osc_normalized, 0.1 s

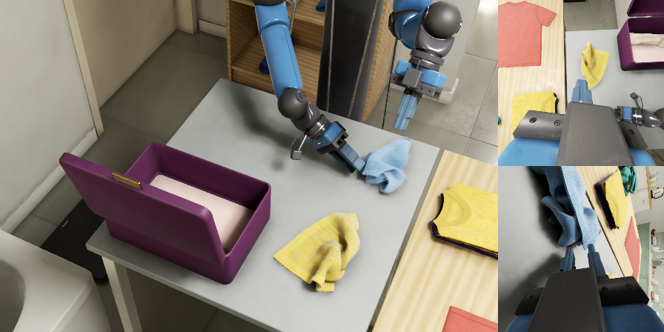R 378 233 43, 0 83 -56, 31 54 79, 27. L 465 338 309, 64 -1 -77, -14 -98 -11, 0. Base. Camera 1448 541 1225, -58 -34 -74, -50 87 0

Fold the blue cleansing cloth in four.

[-0.007, 0.036, 0.003, 0.000, 0.000, 0.000, 0.42, 0.000, 0.000, 0.000, 0.000, 0.000, 0.000, 1.00, 0.000, 0.000, 0.000]
